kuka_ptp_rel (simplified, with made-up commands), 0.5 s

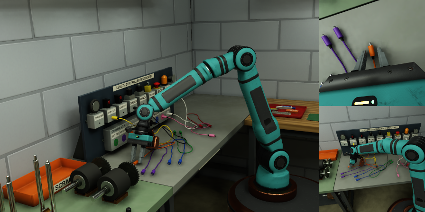R joints -57 15 103 24 46 122, 424 682 18, -8 41 -91, 98 19 0, 32. Camera -695 1761 668, 64 -72 -25, -75 -65 -5

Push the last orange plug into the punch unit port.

PTP_REL {A1 -0.06, A2 -0.07, A3 0.23, A4 0.01, A5 -0.53, A6 -0.15}
GRIP(0.0)
